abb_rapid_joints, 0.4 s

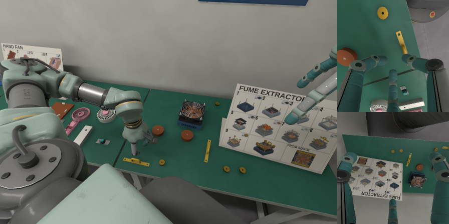R joints 117 20 -85 92 -109 128 121, 448 -56 433, 0 0 -100, 0 100 0, 142, tips 0 -82 147, 71 41 147, -71 41 147. L joints 79 81 -104 140 -138 90 -112, 279 352 92, 0 0 -100, -84 -54 0, 31, tips 0 29 146, 18 -11 146, -18 -10 146. Torso joints 390. Base. Head 38 46. Camera 88 52 645, 54 43 -72, 62 -79 0
T_ROB_R: MoveAbsJ [117.1,19.8,-85.1,92.0,-109.3,128.2,120.6], vmax, fine, tool0;
T_ROB_R: g_MoveTo 142.1;
T_ROB_R: Set_thumb [0.0,-81.8,146.7];
T_ROB_R: Set_index [70.7,40.8,146.7];
T_ROB_R: Set_middle [-70.7,40.8,146.7];
T_ROB_L: MoveAbsJ [79.0,80.8,-104.4,139.7,-137.7,89.5,-111.7], vmax, fine, tool0;
T_ROB_L: g_MoveTo 30.9;
T_ROB_L: Set_thumb [0.0,28.5,146.2];
T_ROB_L: Set_index [17.8,-10.6,145.6];
T_ROB_L: Set_middle [-18.3,-10.4,145.8];
Set_torso [389.9];
Set_base [0.0,0.0,0.0];
Set_head [38.0,46.1];

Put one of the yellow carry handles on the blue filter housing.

T_ROB_R: MoveAbsJ [117.1,19.8,-85.1,91.9,-109.4,128.2,120.4], vmax, fine, tool0;
T_ROB_L: MoveAbsJ [75.0,84.5,-107.6,143.1,-143.0,85.7,-117.3], vmax, fine, tool0;
T_ROB_L: g_MoveTo 27.5;
T_ROB_L: Set_thumb [0.0,22.9,144.9];
T_ROB_L: Set_index [16.3,-9.2,144.5];
T_ROB_L: Set_middle [-16.4,-9.1,144.7];
Set_base [0.1,-0.1,0.0];
